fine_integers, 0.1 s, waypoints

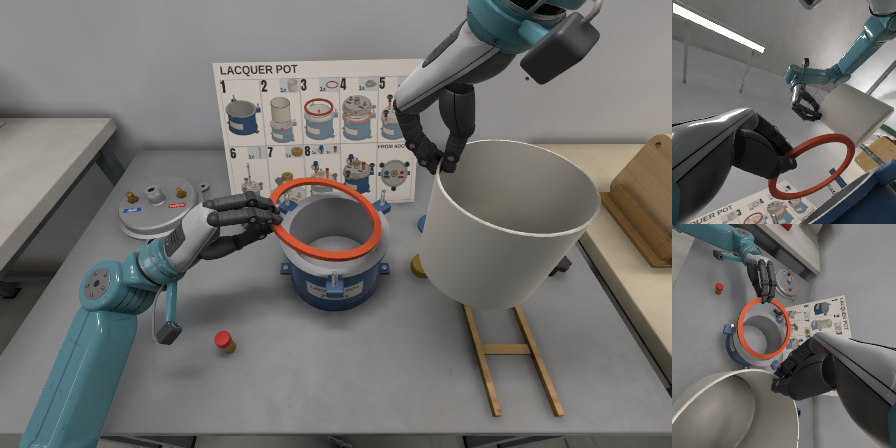R 448 -119 1068, -4 -35 -94, 59 75 -30, 0, tips 15 41 125, 21 53 125, 4 54 125. L 453 90 957, 40 -88 -26, -11 24 -97, 1, tips 15 -40 124, 21 -56 125, 5 -56 126. Base. Head 0 50. Camera 176 0 1283, 64 0 -77, 0 -100 0
44777,-11886,106782,9527,28703,-5370,0,1501,4149,12455,2118,5326,12503,446,5437,12495,45306,9032,95706,-4883,22543,-17237,75,1499,-4020,12405,2074,-5571,12485,522,-5618,12563,0,0,0,-17,8715

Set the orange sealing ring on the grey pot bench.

44808,-11909,106767,9425,28679,-5428,91,1914,7052,11052,1956,3606,11699,485,4816,12235,45392,8830,98558,-4973,22612,-17157,0,1892,-7094,10835,1964,-3573,11501,465,-4460,11987,-32,-2,-2,-17,8901
